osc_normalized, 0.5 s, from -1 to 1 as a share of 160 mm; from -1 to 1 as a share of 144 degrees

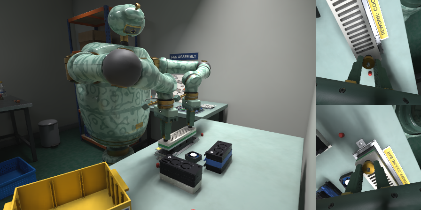R 339 -68 892, 0 0 -100, -88 48 1, 24. L 370 134 892, 0 -1 -100, -73 68 -1, 24. Base. Camera 671 -682 1179, -50 84 -22, 86 51 -1

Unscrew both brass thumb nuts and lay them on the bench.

[0.000, -0.001, 0.002, -0.002, -0.001, 0.441, 0.78, 0.003, 0.002, 0.001, 0.000, 0.007, 0.443, 0.78, 0.000, 0.000, 0.000]
